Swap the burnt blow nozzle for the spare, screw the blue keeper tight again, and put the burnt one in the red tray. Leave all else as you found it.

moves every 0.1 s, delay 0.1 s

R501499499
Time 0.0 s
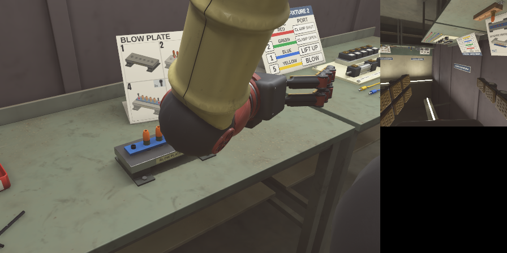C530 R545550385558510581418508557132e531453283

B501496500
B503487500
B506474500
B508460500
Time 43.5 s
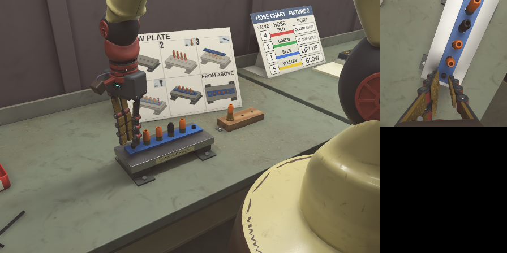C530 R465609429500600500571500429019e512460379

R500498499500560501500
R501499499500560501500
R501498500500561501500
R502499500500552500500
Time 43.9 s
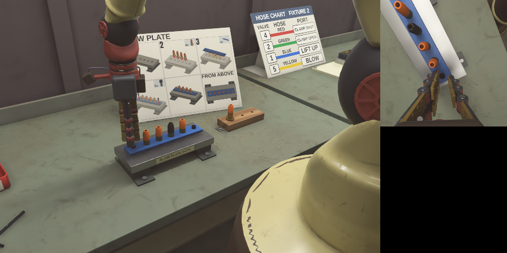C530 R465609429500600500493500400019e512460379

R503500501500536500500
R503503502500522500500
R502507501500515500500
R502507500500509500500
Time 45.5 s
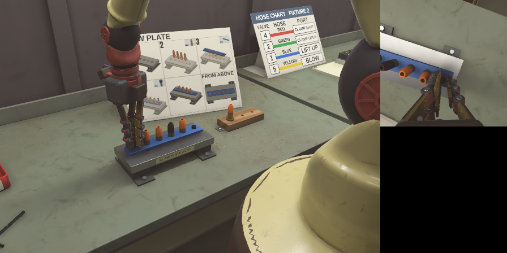C530 R466612430500600500442500418011e511462380

hold
hold
hold
R501499499500496500500
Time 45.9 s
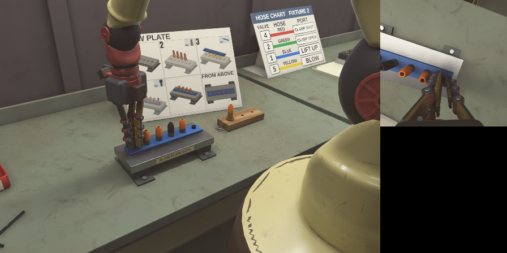C530 R465612430500600500442500418008e511462380

R501499499500476500500
R501499499500455500500
R501499500500443500500
R501499500500441500500
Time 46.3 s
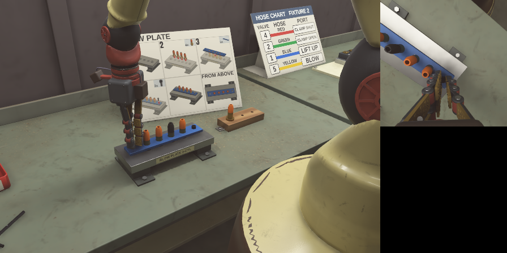C530 R466612429500600500491500400008e511461380

R501499500500441500500
R501499500500441500500
R501499500500441500500
R501499500500441500500
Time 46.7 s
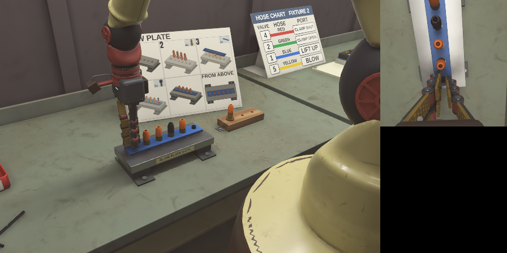C530 R466612429500600500567500426008e511461380

R501499500500441500500
R501499500500440500500
R500499500500440499500
R500499500501441499500
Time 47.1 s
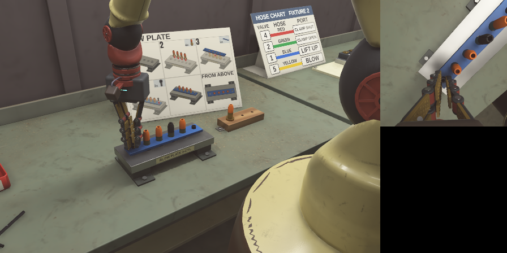C530 R466612430500600500600500501008e511461381

R500499500501441500500
R500499500500441500500
R500499500500441500500
R500499499500440500500
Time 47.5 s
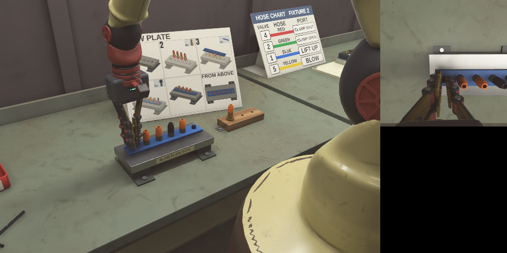C530 R466612430500600500567500574008e511461381

R500499499500440500500
R500499499500441500500
R500499499501441500500
R500499499501441500500
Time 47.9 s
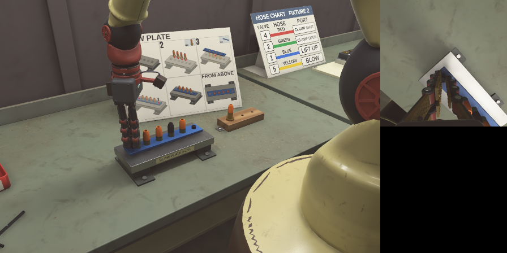C530 R466612430500600500489500599008e511461381

R500499499501440500500
R501499499500440500500
R501499499500441499500
R501499499501441499500
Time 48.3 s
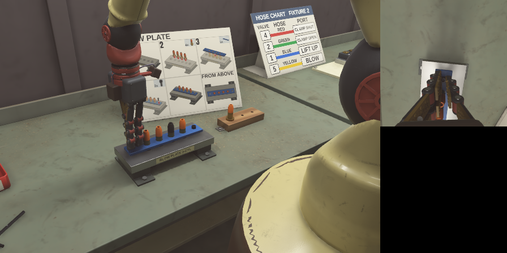C530 R465612430500600499419500559008e511461381

R501498499501441500500
R501497499500440500500
R501497499500440500500
R501496499500444500500
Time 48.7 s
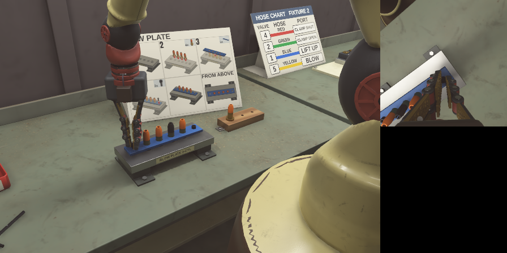C530 R465612430500600500402500479008e511461380

R501497499500464500500
hold
R501498499500498500500
hold
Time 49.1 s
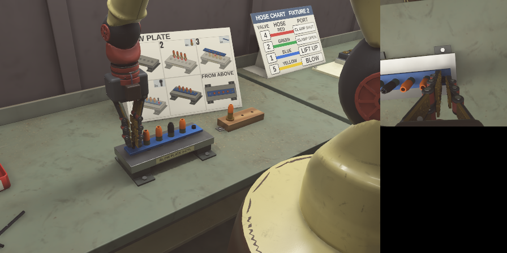C530 R465611430500600500414500449008e511461380

R501497499
R501490500
R501481500
R501473500
R502471499500501500500
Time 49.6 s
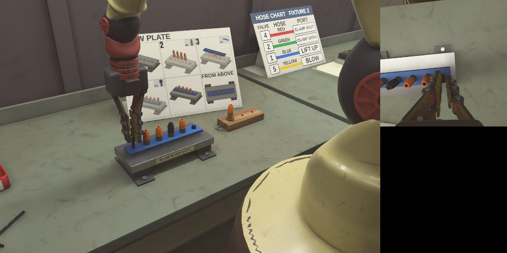C530 R466605430500600500414500449008e513457378

R504468502501505501500
R509468507502510502500
R518470516505515506500
R527475524508520509500
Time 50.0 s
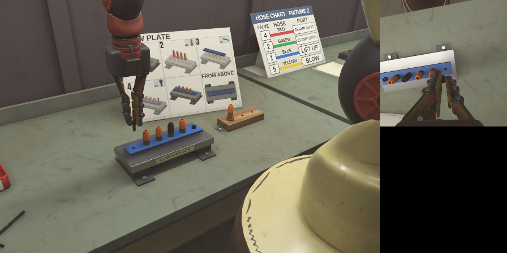C530 R469593433496600504408498460008e521450373

R536481531511526513500
R541487536512531514500
R544492538511535514500
R544497539507538513500
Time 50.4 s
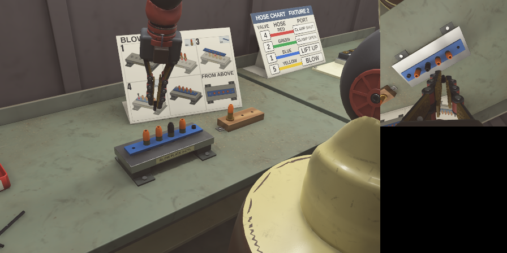C530 R485587446484596524401484499008e534444369

R543501539502540511500
R544503539498541510500
R544505539497542510500
R545506538496542510500
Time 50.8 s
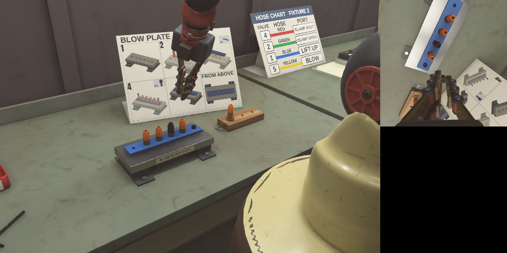C530 R503589462485593532420469552008e540446374

R545507537496542511500
R545508537497542511500
R545510537497542511500
R544511536496541510500
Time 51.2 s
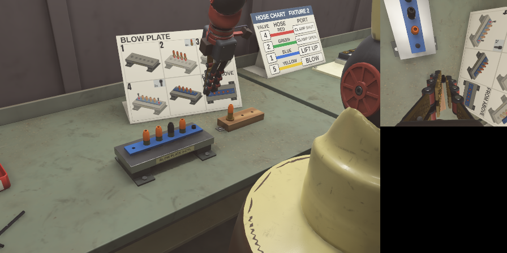C530 R521593477490593534468464588008e546450384

R544512536492539508500
R543514535486538505500
R543515535482535503500
R541516533480532501500
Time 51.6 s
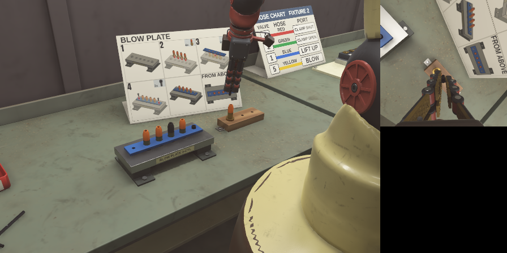C530 R539599491497598521521480596008e551460400

R536515529483526500500
R530513523487520499500
R523510516493513499500
R516507511497509499500
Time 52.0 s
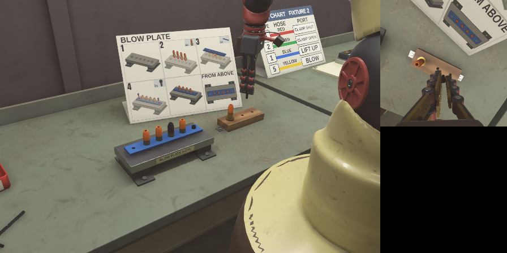C530 R552605501499600501549500587008e556473415

R510505506499505499500
R505503503500503500500
R502501501
hold
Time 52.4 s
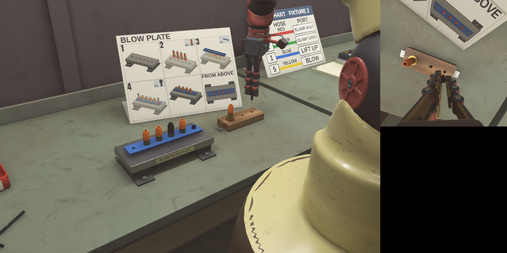C530 R555607503500600500553500585008e557476417

hold
Re499511501
hold
hold
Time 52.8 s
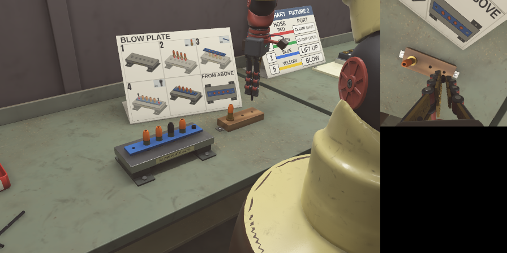C530 R555607503500600500553500585008e557477417

R502505499
R503512499
R504518498
R504518498
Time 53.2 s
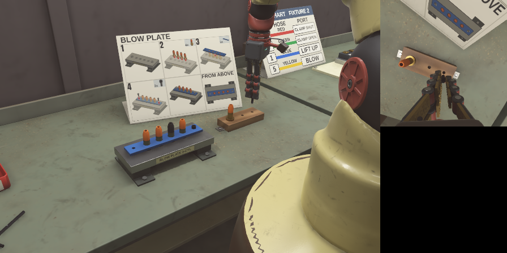C530 R556612504500600500553500585008e558480419

R503515498
R501511498
R500507498
R500505499
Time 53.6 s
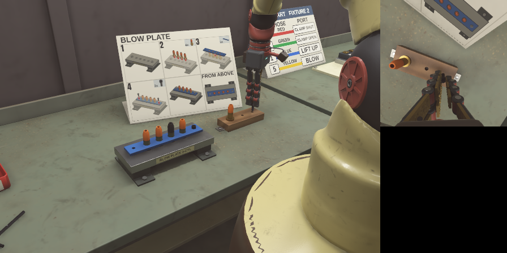C530 R556618503500600500553500585008e558483420

R500503499
R500503499
hold
hold
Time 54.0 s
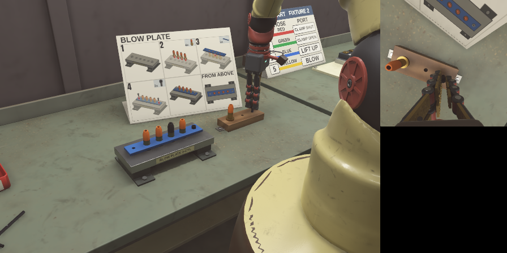C530 R556620503500600500553500585008e558484421

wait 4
R500498498
R500498497
hold
R500497498
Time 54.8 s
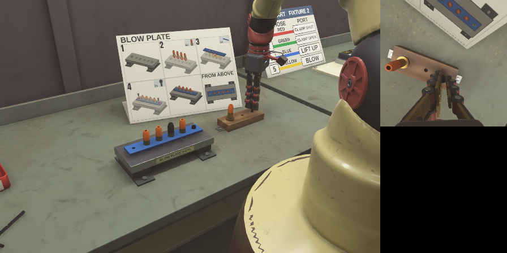C530 R556620503500600500553500585008e558484421

hold
hold
R500501499
R500504498
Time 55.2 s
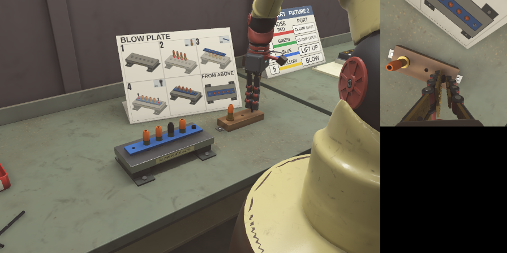C530 R556620503500600500553500585008e558484421

R500505498
R501503498
hold
hold
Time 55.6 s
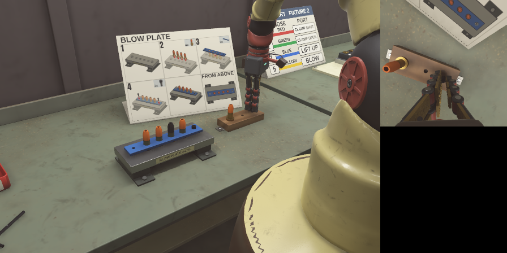C530 R556622503500600500553500585008e558485421

R500500498500500500515
R500500499500500500512
hold
hold
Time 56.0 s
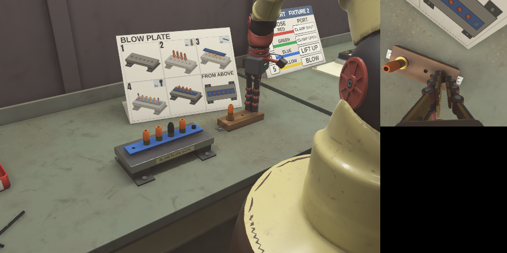C530 R556622503500600500553500585008e558485421

hold
hold
hold
hold
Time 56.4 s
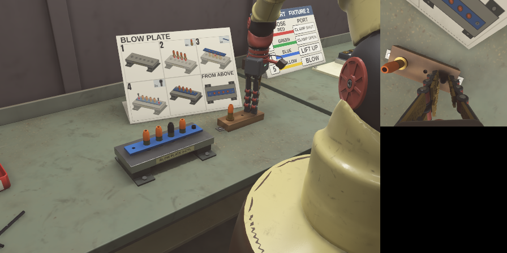C530 R556622503500600500553500585020e558486421

hold
R501497498
hold
hold
hold
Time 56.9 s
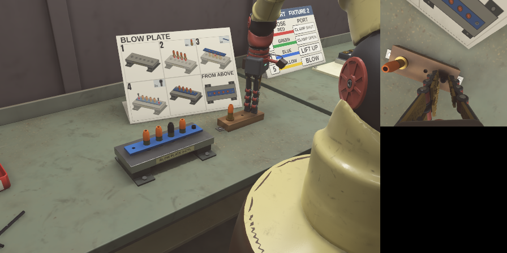C530 R556622503500600500553500585020e558485421

R500489498500501500500
R499480497502503500500
R494469494508508501500
R489466488514514502500
R481464481521520505500
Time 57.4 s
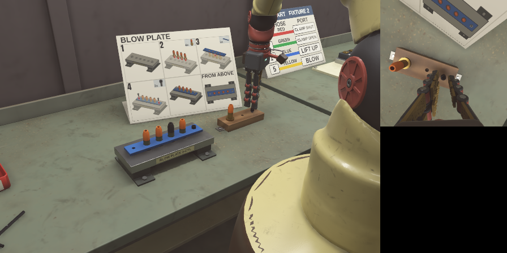C530 R555614502499600507560495580020e557474413

R475467475524524509500
R469472469518528512500
R466476466509532514500
R462482464501534516500
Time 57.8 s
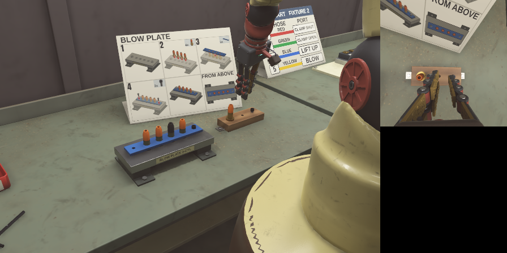C530 R544602492496593536585484550020e552459395

R461485462497535518500
R461487460495536518500
R461488459493535517500
R461492459486533512500
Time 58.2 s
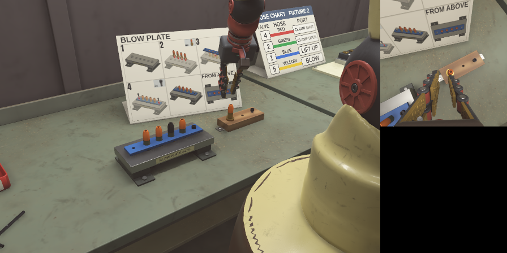C530 R528596478493593537600507503020e547452383

R462495460478531506500
R466497465475526501500
R471499469477521497500
R478500475483515497500
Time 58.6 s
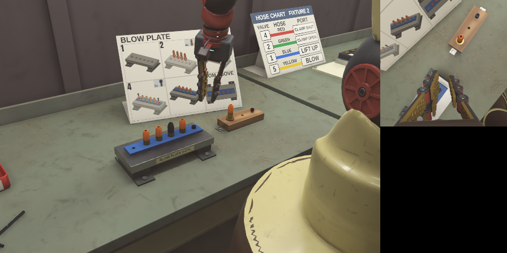C530 R513595463497599513591509460020e539451385

R484500480489509498500
R490500486495505499500
R494500491498503500500
R497500495
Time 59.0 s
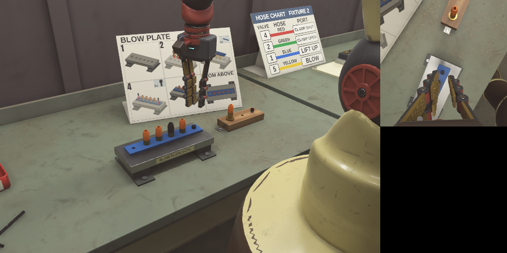C530 R506595456500600501586500449020e535453386

hold
hold
hold
R500505499
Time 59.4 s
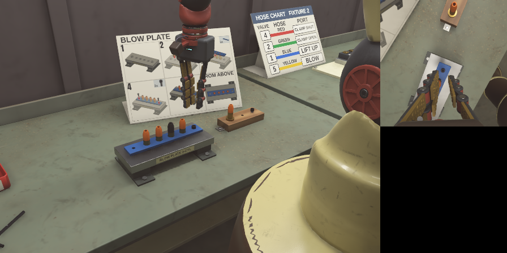C530 R505596456500600500585500448020e535453386

R500513498
R500521498
R500524499
R500525500
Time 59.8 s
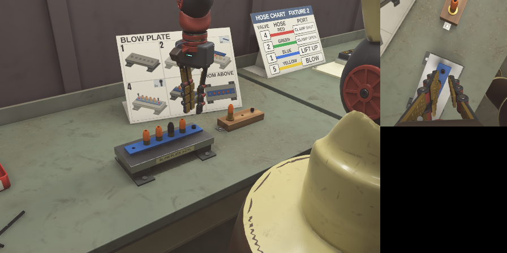C530 R505602456500600500585500448020e533457390

R500524499
R500518498
R501513498
R501507499
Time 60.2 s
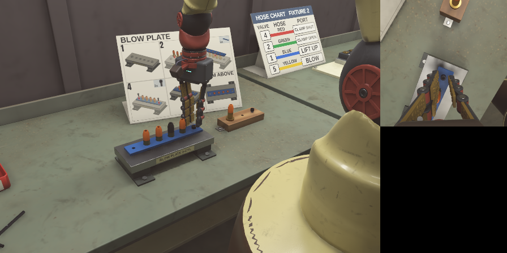C530 R505612456500600500585500448020e532462394

R501505499
hold
R500501499
hold
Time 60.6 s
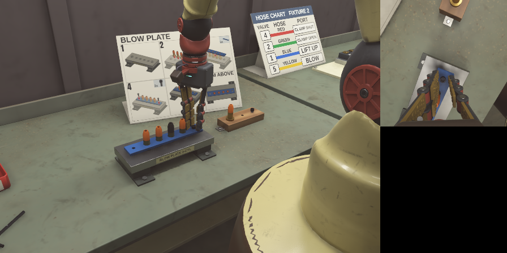C530 R505613456500600500585500448020e531463395

hold
R500499499500500500490
R500498499500500500490
R500497499500500500490
R500497498501496500500
